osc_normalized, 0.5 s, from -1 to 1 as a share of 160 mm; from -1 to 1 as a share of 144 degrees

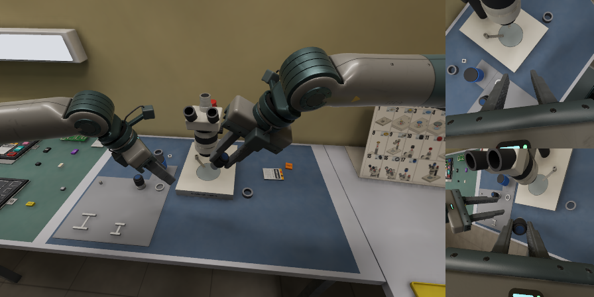R 478 41 249, 19 51 -84, 5 -86 -51, 30. L 510 210 144, 26 -30 -92, -72 -70 2, 50. Base. Camera 138 8 580, 75 7 -66, 9 -100 0

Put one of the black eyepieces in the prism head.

[0.340, 0.182, 0.607, -0.161, -0.092, -0.049, 0.98, 0.266, 0.662, -0.301, 0.046, 0.117, 0.241, 0.21, 0.000, 0.000, 0.000]
